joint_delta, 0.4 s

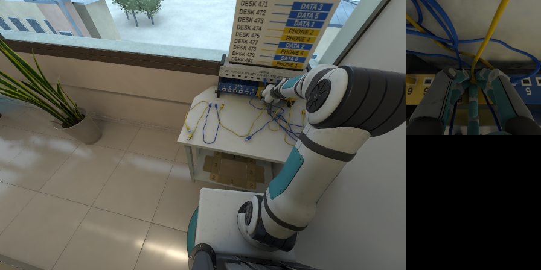R joints 13 19 107 26 10 -66, 726 -135 83, 70 -9 -71, 64 52 57, 12, tips 0 -20 146, 17 -3 147, 11 7 146, -6 8 140, -10 -7 147. Torso joints 479. Base. Camera 10 193 616, 58 5 -81, 9 -100 0

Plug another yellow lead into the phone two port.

R497515477511491491488t500510495i485503492m488491492r500501501l514508491
